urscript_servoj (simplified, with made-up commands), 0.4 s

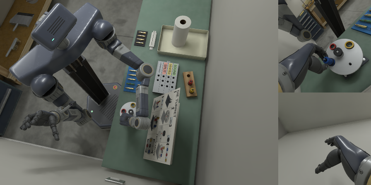R joints 8 29 12 141 1 -12 5, 351 -305 616, 82 -26 50, -52 -1 85, 96, tips 15 -12 123, 21 106 124, 4 106 125, -13 107 122, -28 104 102. L joints -2 75 -74 48 102 -106 -110, 446 -39 111, 0 0 -100, 96 29 0, 15, tips 9 -32 123, 24 -64 125, 6 -59 124, -10 -41 57, -22 -41 52. Torso joints 634. Base. Camera 700 -117 1271, -26 21 -94, 75 66 -6
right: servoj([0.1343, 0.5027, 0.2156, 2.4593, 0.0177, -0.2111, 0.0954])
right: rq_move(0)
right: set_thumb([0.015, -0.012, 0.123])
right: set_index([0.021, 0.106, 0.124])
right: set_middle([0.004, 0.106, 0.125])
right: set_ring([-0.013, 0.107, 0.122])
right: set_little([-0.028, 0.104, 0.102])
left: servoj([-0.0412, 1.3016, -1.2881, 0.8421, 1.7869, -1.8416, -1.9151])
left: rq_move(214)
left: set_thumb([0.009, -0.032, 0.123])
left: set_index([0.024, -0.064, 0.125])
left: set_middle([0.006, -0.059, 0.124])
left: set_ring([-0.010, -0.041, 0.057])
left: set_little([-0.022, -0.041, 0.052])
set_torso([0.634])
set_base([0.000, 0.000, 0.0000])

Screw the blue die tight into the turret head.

right: servoj([0.1319, 0.5027, 0.2153, 2.4594, 0.0158, -0.2111, 0.0945])
left: servoj([-0.0350, 1.3008, -1.2896, 0.8503, 1.7844, -1.8459, -1.9107])
left: rq_move(254)
left: set_thumb([0.009, -0.038, 0.121])
left: set_index([0.024, -0.059, 0.124])
left: set_middle([0.006, -0.057, 0.122])
left: set_ring([-0.010, -0.042, 0.056])
left: set_little([-0.021, -0.041, 0.051])
